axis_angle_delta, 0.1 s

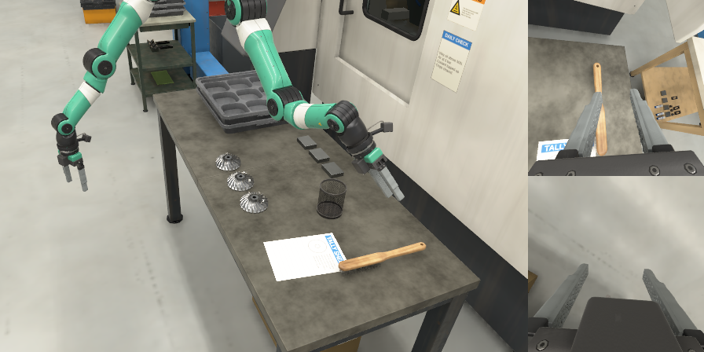R 350 -295 617, 1 0 -100, 0 -100 0, 80. L 130 768 938, -16 63 -76, 52 71 47, 40. Base. Camera 1083 992 1627, -68 -44 -58, -57 82 4

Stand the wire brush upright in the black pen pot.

right position: 0.1 0.0 -2.7; rotation: 0.34 0.94 0.02 0.1
left position: 0.0 0.0 -2.9
base: 0.0 0.0 0.0
